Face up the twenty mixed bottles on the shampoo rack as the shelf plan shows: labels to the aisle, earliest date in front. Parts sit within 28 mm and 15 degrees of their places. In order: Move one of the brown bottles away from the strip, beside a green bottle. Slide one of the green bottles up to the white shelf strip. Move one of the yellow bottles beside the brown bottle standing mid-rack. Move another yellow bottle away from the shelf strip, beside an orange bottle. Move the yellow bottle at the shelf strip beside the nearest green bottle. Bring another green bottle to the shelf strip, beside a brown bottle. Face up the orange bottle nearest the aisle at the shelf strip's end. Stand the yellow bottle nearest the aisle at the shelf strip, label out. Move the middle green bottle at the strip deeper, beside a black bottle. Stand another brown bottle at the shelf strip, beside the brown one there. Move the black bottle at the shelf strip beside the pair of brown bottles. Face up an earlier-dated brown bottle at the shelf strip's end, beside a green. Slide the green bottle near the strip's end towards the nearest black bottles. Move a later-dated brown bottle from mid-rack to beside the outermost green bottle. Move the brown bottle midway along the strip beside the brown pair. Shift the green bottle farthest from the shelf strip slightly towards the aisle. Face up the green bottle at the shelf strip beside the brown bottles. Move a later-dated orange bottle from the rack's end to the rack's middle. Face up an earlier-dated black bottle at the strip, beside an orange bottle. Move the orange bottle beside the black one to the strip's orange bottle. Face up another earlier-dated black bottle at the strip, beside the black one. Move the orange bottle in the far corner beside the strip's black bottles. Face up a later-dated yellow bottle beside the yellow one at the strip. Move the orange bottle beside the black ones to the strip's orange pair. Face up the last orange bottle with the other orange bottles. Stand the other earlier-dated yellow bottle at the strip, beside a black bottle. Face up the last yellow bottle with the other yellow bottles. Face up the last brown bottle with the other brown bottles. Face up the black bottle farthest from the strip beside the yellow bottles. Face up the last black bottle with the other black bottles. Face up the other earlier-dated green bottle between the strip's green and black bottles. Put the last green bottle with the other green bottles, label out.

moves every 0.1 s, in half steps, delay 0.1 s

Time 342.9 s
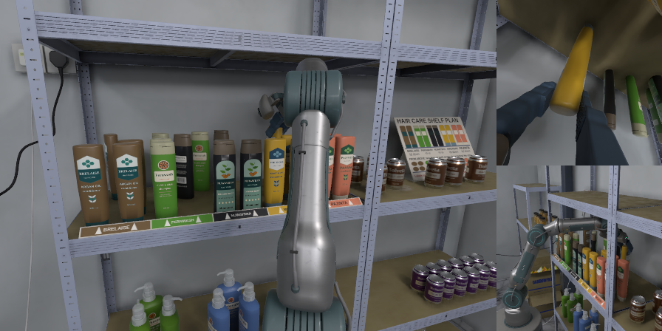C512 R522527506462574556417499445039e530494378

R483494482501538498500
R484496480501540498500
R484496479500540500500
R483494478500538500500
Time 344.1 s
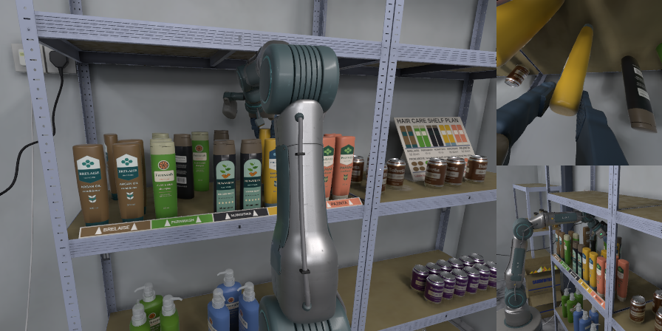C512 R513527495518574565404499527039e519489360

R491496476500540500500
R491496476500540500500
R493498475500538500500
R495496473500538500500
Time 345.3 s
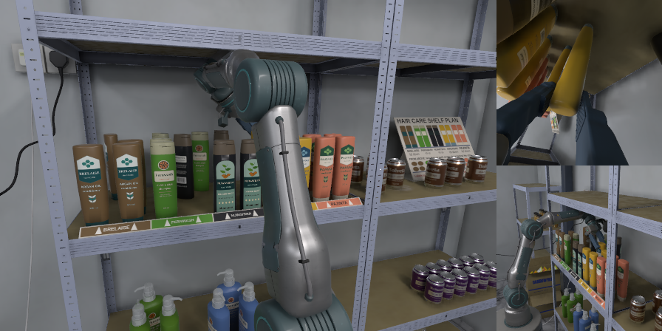C512 R513527478561574529457499590039e510493372

R527500471500524500500
R524504477500516500500
R515508488500510500500
R506510494
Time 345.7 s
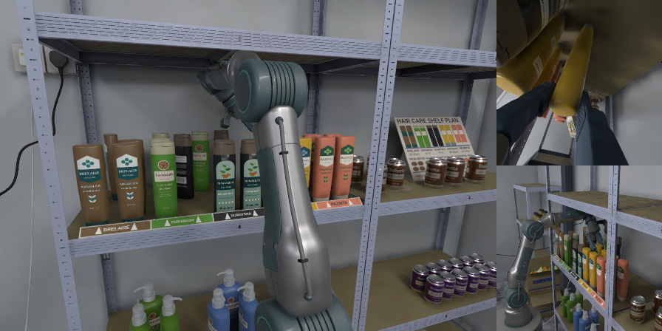C512 R518528473564574521470498595039e510493372

R501510498498500499500
R501508498
R501504498
hold
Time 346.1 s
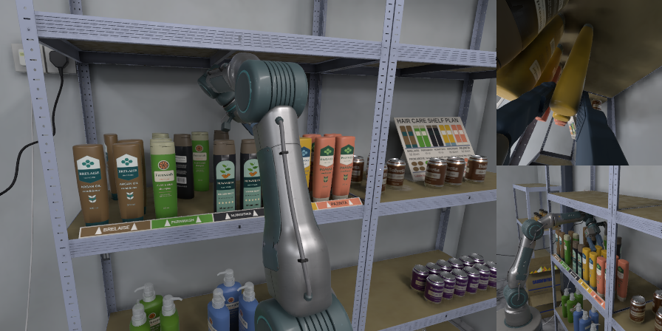C512 R518531474564574521470499595039e510493372

hold
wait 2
R500500500500500500514
R499500502500500500507
hold
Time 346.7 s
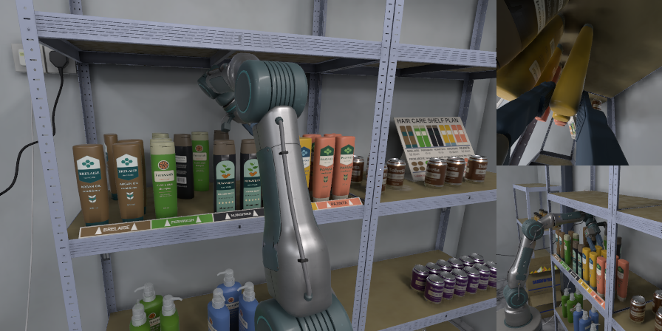C512 R518531474564574521470499595053e510493373

R501498498
hold
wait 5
R503498499
hold
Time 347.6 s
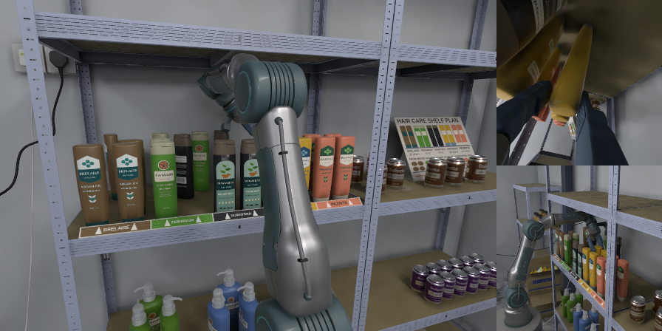C512 R518531474564574521470499595046e510493373

hold
hold
R489480494502500494500
R476462490504500487500
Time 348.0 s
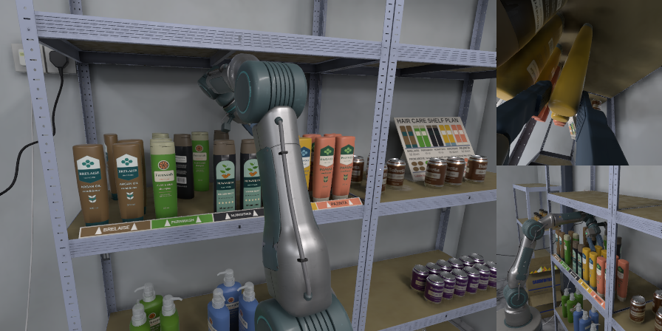C512 R518530474565573521470499595046e510493373

R464452487506500481500
R462452486505500478500
R462454486504498480500
R460458487506496483507
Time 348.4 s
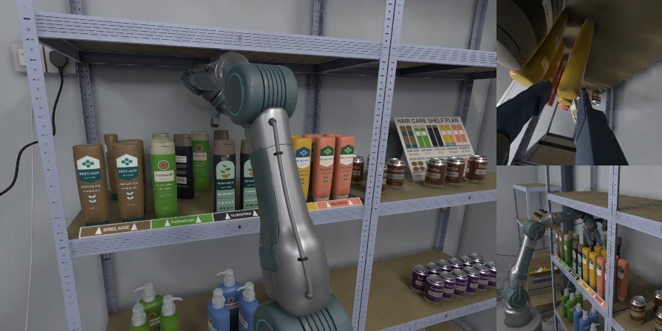C512 R510520472574562524469500595046e505494374

R450468487504488489500
R436482488502478494500
R423492488501470498500
R414498486500464500500
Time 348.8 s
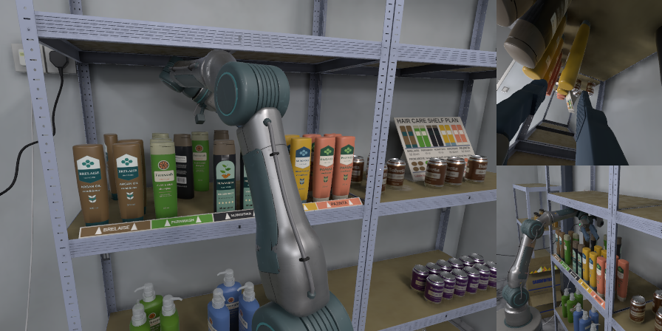C512 R496516470574557536456500590053e502494370

R410500487500462500500
R410498487500462500500
R411498487500462500500
R414498488499462502500
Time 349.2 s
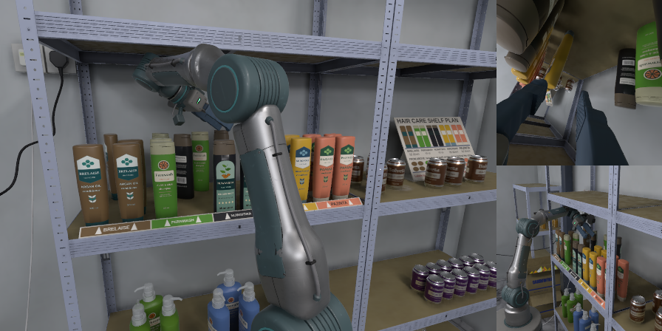C512 R476516467562557555433501574053e501492364

R415498487500462503500
R417498488500460503500
R417498489500460503500
R418498490498460501500
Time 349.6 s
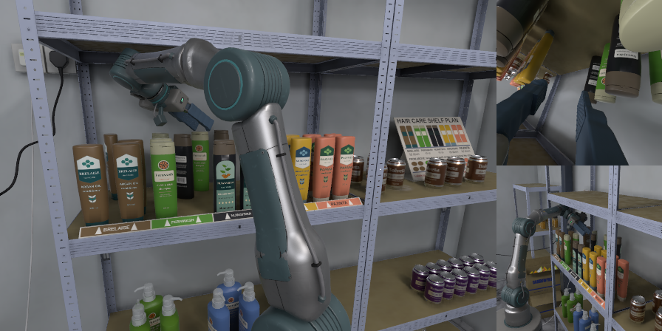C512 R458516465544557569415501553053e501491359

R418498490500462500500
R420498490501462502500
R419498491499460503500
R422498491499460503500
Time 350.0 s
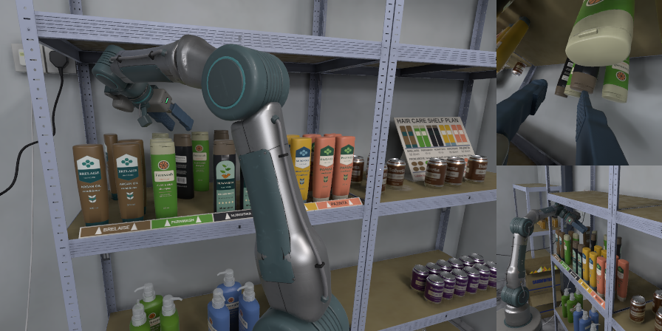C512 R440516463523557579404501527053e501491356

R422498492500460502500
R422498493500460502500
R423496494500462502500
R424498496500462502500
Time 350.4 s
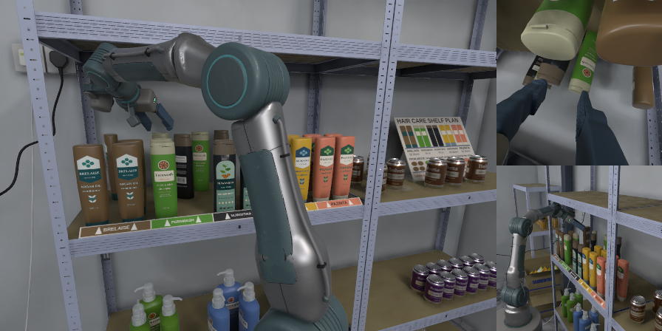C512 R423516462500557582400501500053e500491356

R424498497500460500500
R426498498500460502500
R427496498500460502500
R428496500499460502500
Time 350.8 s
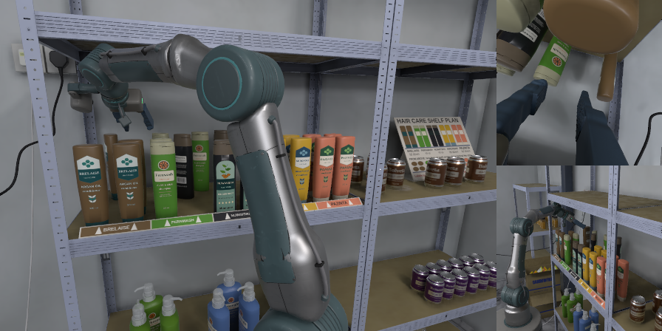C512 R406516461478558579404501472053e498492357

R429496499499462502500
R435498501499466502500
R448496501501472503500
R462496502502478501500
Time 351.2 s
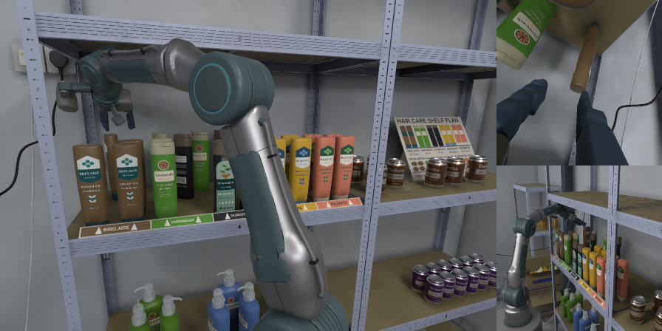C512 R392516461459558571414501450053e494493361

R483496501
R496498499499496502500
hold
hold
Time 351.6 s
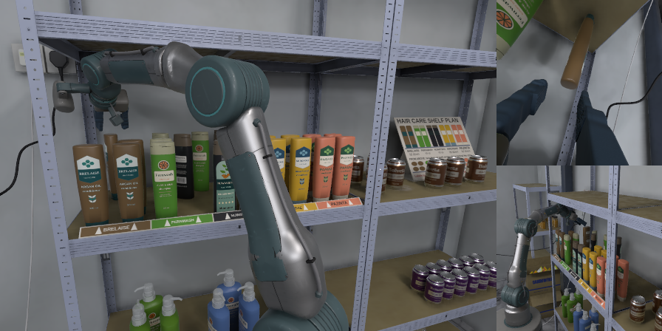C512 R389516462455557569416500445053e493494362

R503496499
hold
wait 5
R506498499
hold
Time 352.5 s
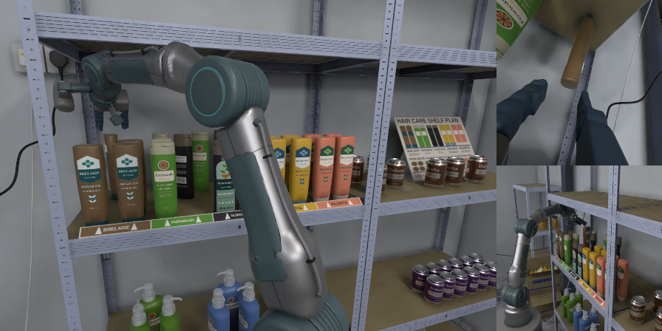C512 R389516462455557569416500445053e493494362

hold
hold
R495514511495500497500
R486534524488500492500
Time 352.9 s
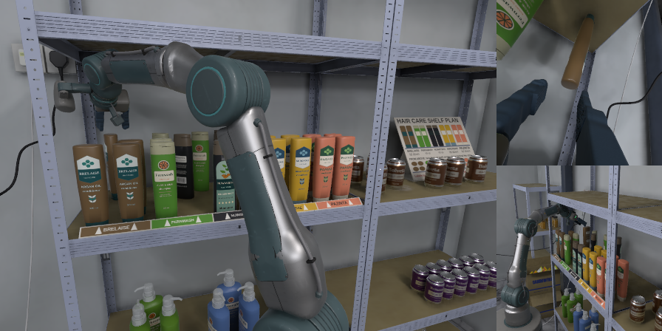C512 R389516462455558568416500445053e492494363

R480548533485500490500
R483544532485500490500
R488534525487500491500
R492528519488500492500
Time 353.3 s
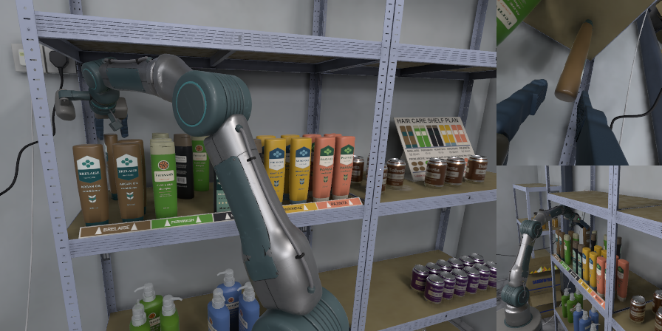C512 R385526469460568562416501445053e483501372

R497520515492500494500
R503514514495500497500
hold
R503500502
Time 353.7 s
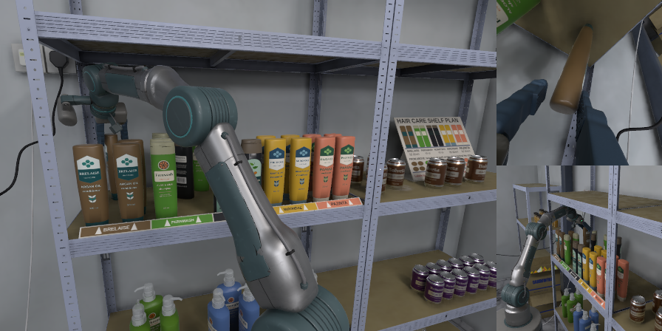C512 R384530473463573558416501445053e479504376

hold
R503498499500500500460
R504496498499500502460
R504496498499500502460
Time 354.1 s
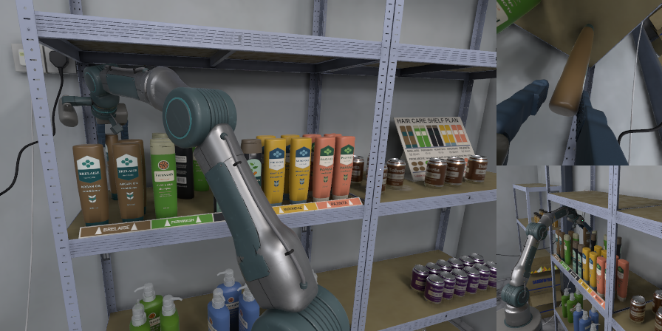C512 R384531473463573558416500445039e479504376

R504496498500500500490
R502488497500500500490
R502474497500500500490
R504470498
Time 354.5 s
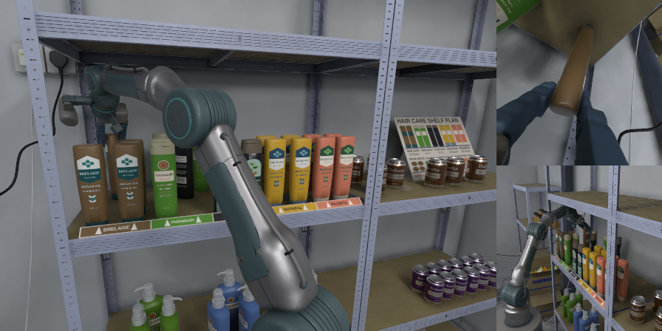C512 R384529473463573557416500445039e479505377

R504480498
R504488498
R504492498
hold
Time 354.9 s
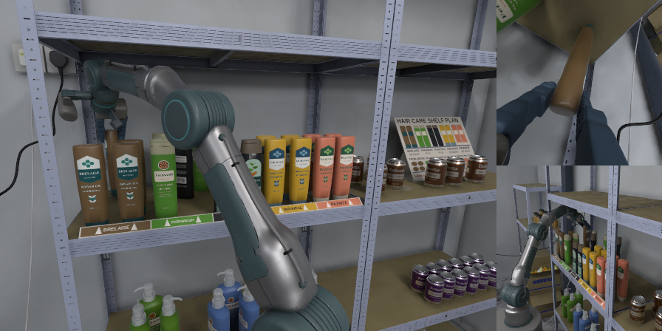C512 R384527473463573557416500445039e478505377

hold
R506494487500492500500
R508494474500482500500
R510492461502474501500
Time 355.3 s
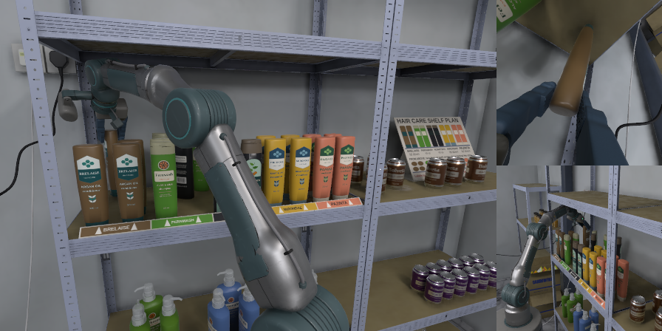C512 R384527471459573555420500440039e481503375

R512494454500470500500
R513496451500466500500
R514496450500464500500
R513494450500464500500
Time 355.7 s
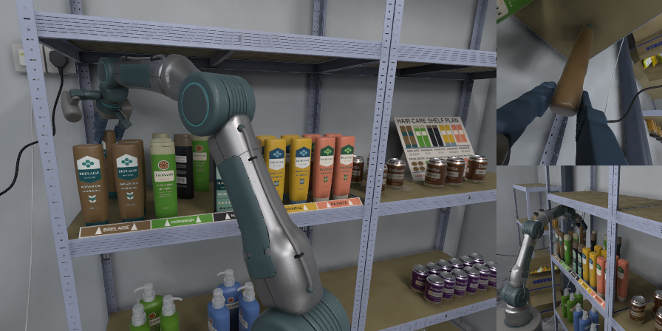C512 R386527461447572544437500423039e490497370

R514494450499464498500
R515496452500462497500
R516496453502462499500
R516496452500464500500
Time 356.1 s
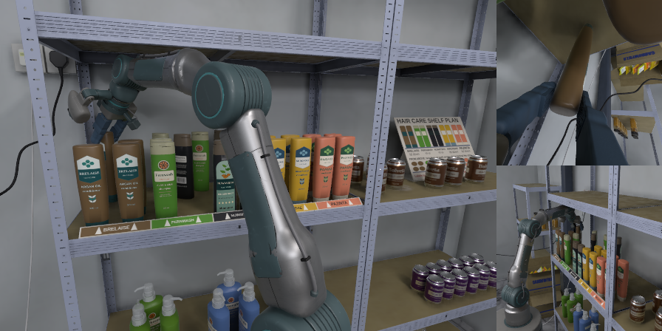C512 R388527451437572528460501408039e496494367

R515496454499464498500
R516494454499462498500
R516494454500462500500
R517496454500464500500
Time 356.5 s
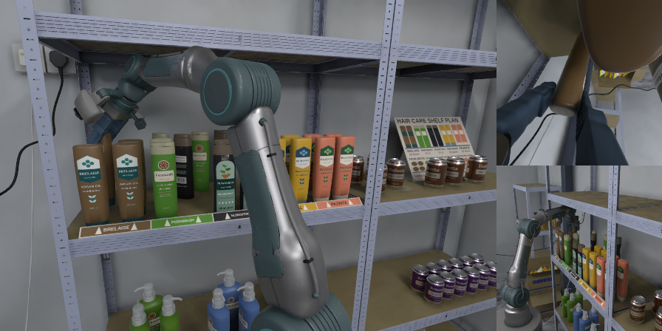C512 R391527441432573510485500401039e499493366

R518496455500464500500
R521496456500462500500
R524496458500464500500
R527496462500468500500
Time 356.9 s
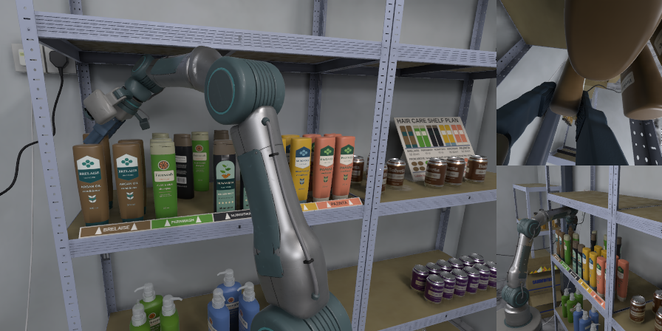C512 R394527432432573492512500401039e500493367

R528496467500472498500
R526500478500478498500
R520506486500486500500
R512510493
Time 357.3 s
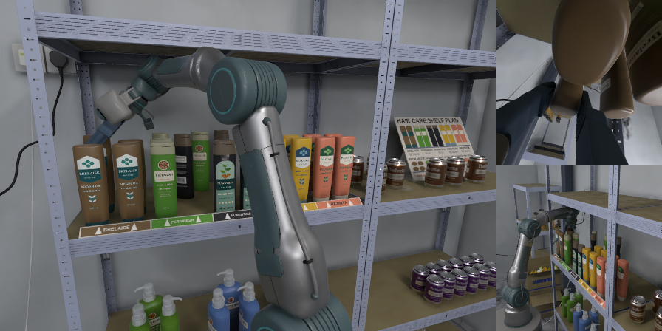C512 R399528427434573481528500404039e501493367

R507508496
R505508497
R503508497
hold
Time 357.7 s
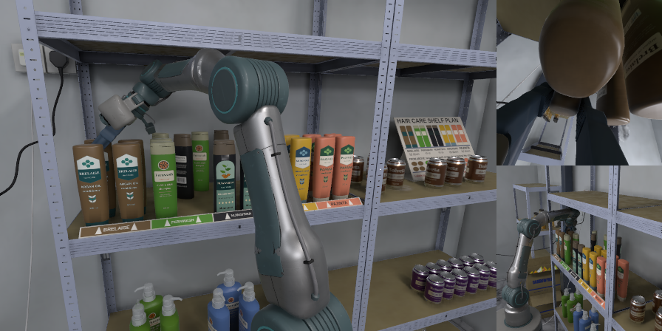C512 R399531427434573481528500404039e501493367

hold
hold
R504496499
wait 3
R503496497500498500514
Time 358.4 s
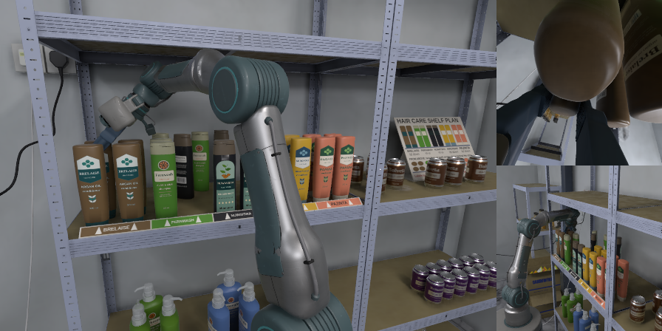C512 R399531427434573481528500404039e501493367

R504496495500498500507
hold
hold
hold
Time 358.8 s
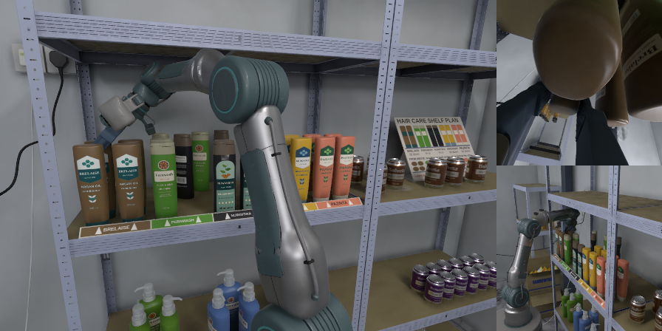C512 R399531427435573480529500404046e501493367

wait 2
R516482501500500506500
R530464505498502514500
R539452508495502517500
R539450510495500517500
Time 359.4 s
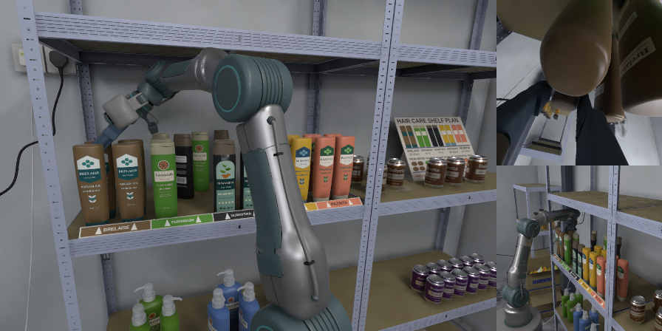C512 R403526427430569480528501404046e505492365

R538454514495500517500
R539458516495502517500
R546468527496506511500
R553480539498512506507
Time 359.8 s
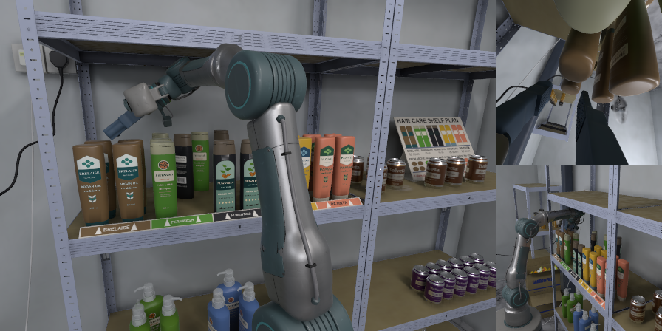C512 R411517431422559478527500404046e509491364

R563490555501518504500
R571496568501522502500
R576498573500522500500
R577498574500522498500
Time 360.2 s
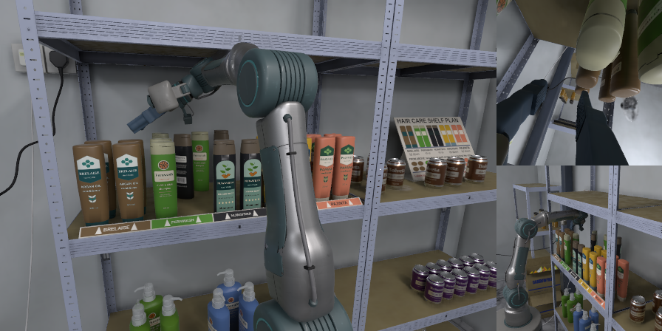C512 R425516443419557489514501401053e514490365

R576498574500524498500
R575498574500524500500
R574498574500524500500
R575500575500524500500
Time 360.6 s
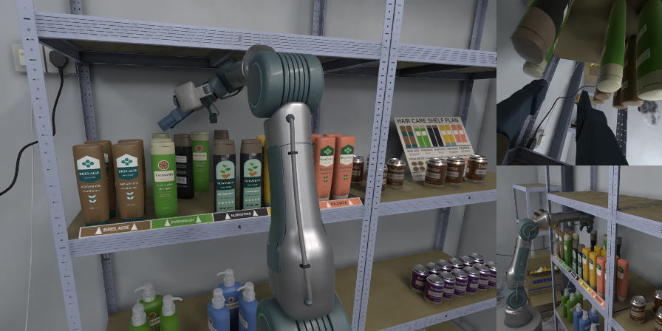C512 R441516459418557502498500400053e517491368

R575498575502524498500
R575498576502524498500
R573498576500524500500
R574498576500526500500
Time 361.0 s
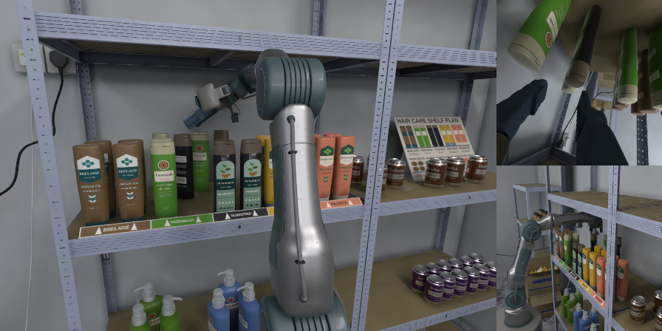C512 R457516476420558516481500402053e520493374

R573498577502526500500
R572498576502524499500
R568498573500522500500
R564498569500522500500
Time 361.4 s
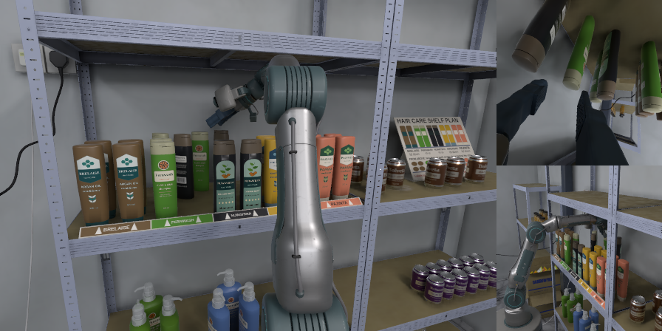C512 R472516492424557529464500407053e523496381

R551498557502518499500
R538498540502514499500
R519496522
hold
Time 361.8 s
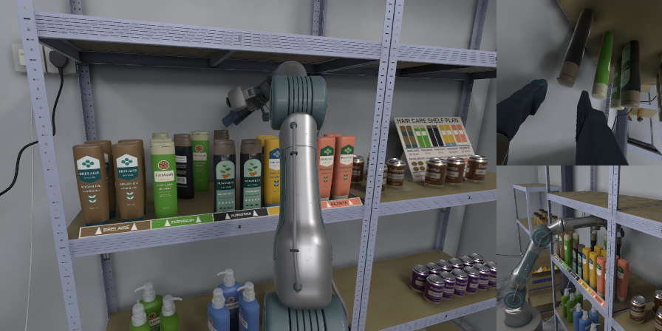C512 R483516504428558538454500411053e525498387

hold
R497498495500502500500
hold
hold
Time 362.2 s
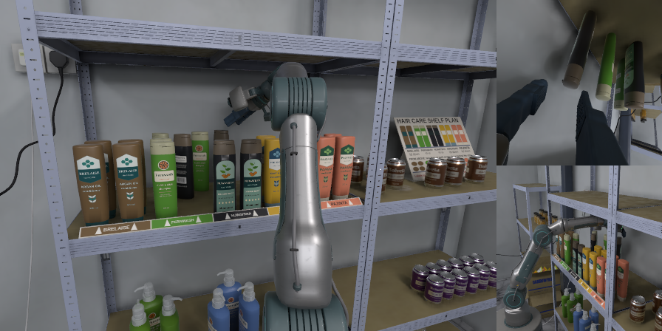C512 R483516504428558539453500412053e525498386

hold
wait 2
R495496496
hold
hold
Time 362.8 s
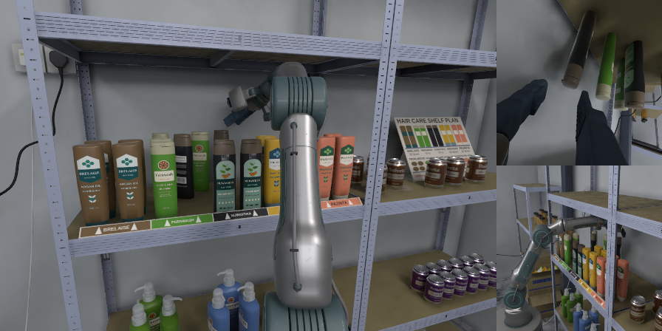C512 R482516504428558539453500412053e525498386

hold
R486518503498502492500
R472536510495502487500
R463546515492502484500
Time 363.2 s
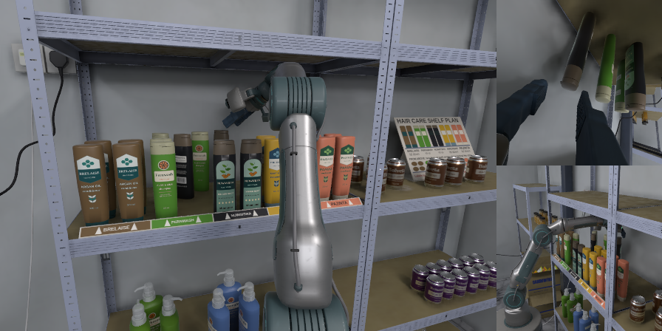C512 R479520505431561538452501412053e523499388

R467544515491500482500
R473538512492500484500
R478528509493500488500
R487520509496500493500
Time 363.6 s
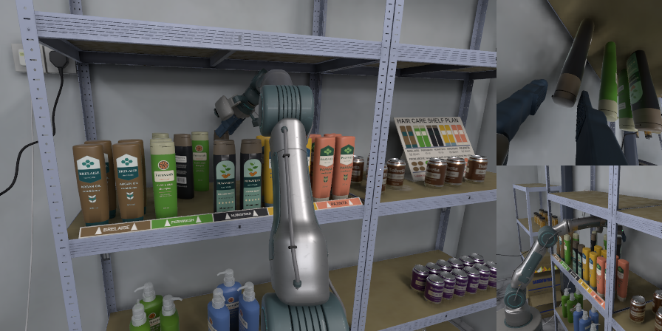C512 R473528509438571534452501412053e519502394

R492514511497500495500
R498506505
hold
R501498497
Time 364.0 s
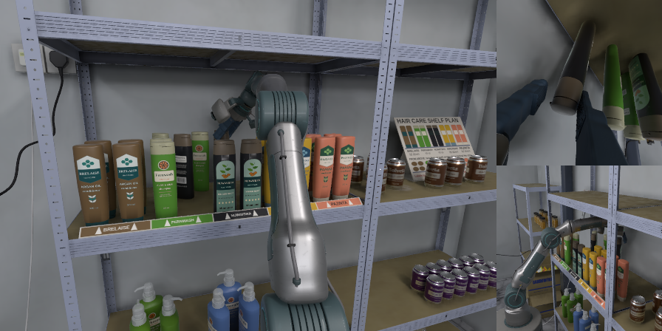C512 R473530510440573533452501412053e518504396

R499498498502500499460
R499498498502500499460
R500498496500500500460
hold
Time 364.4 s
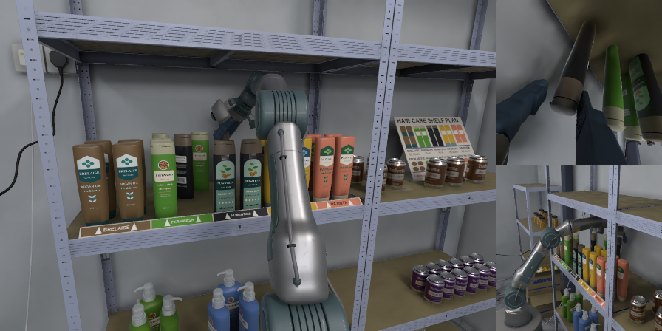C512 R472530510440573534452501412039e518504396

R501498497500500500461
hold
R499496498
R499482498
R501470497
